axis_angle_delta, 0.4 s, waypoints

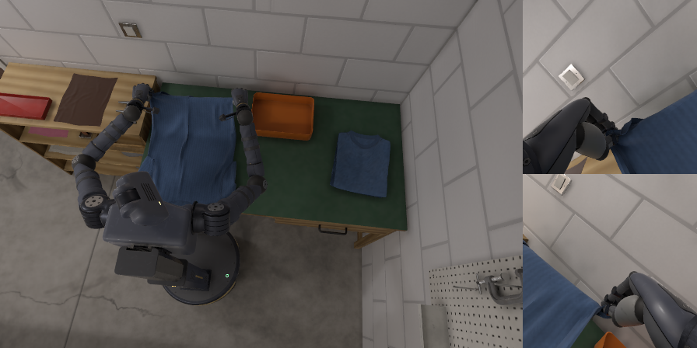R 736 -224 1013, 51 15 -85, 81 24 53, 0, tips 14 44 123, 23 51 126, 3 48 126, -12 47 122, -27 49 110. L 736 207 1012, 53 0 -85, -85 0 -53, 0, tips 17 -37 122, 22 -48 125, 4 -43 124, -13 -47 121, -28 -49 109. Base. Camera -191 -409 2361, 36 2 -93, 7 -100 0

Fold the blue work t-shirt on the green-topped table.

right position: 2.4 -0.1 -4.4; rotation: -0.23 0.70 -0.68 1.9; thumb: 0.7 3.9 -2.6; index: -0.5 -2.8 -1.5; middle: 0.3 -1.4 -0.8; ring: 0.0 0.0 0.0; little: 0.0 0.1 0.0
left position: 2.3 0.0 -4.4; rotation: -0.11 0.99 0.01 1.6; gripper: 0.0; thumb: 0.4 -3.6 -2.1; index: -0.4 2.5 -1.4; middle: 0.2 0.8 -0.6; ring: 0.0 0.0 0.0
base: 0.0 0.0 0.0
